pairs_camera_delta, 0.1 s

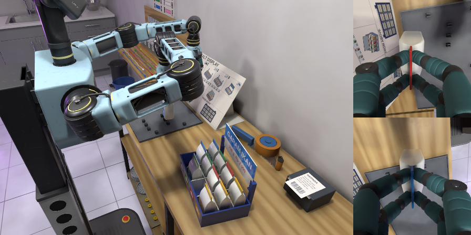R -39 -105 1011, 1 82 58, -97 14 -19, 0, tips 18 -6 130, 19 6 130, -19 7 131, -19 -6 131. L 77 -228 1172, 1 82 57, -95 18 -24, 0, tips 19 5 130, 19 -8 130, -19 -8 130, -19 5 130. Base. Camera 768, -1 -82 -57

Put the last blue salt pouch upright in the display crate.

R: position x=-1 y=-1 z=-1 rotation rx=+0.0 ry=-0.1 rz=-0.1 thumb thumb_x=+0 thumb_y=+22 thumb_z=-14 index index_x=+0 index_y=-34 index_z=-24 middle middle_x=+0 middle_y=-35 middle_z=-27 ring ring_x=+0 ring_y=+36 ring_z=-28 | L: position x=-1 y=-1 z=-1 thumb thumb_x=+0 thumb_y=-21 thumb_z=-12 index index_x=+0 index_y=+36 index_z=-28 middle middle_x=+0 middle_y=+34 middle_z=-25 ring ring_x=+0 ring_y=-31 ring_z=-24 | base forward=+0 left=-58 turn_left=+0.0
